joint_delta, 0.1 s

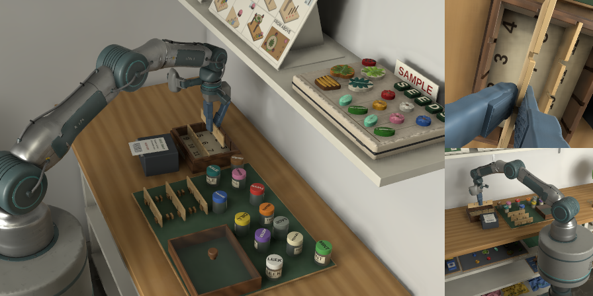R joints 11 61 50 -1 69 -61, 757 -144 92, -1 -1 -100, -77 64 0, 4. Torso joints 180. Base. Camera -811 -1006 1201, 74 39 -56, 47 -88 1

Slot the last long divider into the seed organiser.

R493524469481525513496 B500500500
